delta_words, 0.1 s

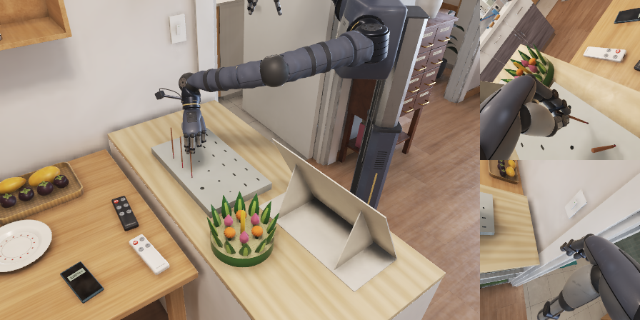R 109 504 1663, 0 100 0, -100 0 6, 96, tips 15 -12 123, 21 106 124, 4 106 125, -13 107 122, -28 104 102. L -158 808 1131, 0 100 -1, -16 0 99, 0, tips 15 -41 124, 24 -52 125, 6 -51 125, -10 -40 66, -21 -39 59. Base. Camera 959, 1 60 80, 100 -2 0

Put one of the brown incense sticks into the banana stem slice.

R right 0t500500500 L left 1 up 1t500499500i500501500m500502500r500500499l500500499 B500500500
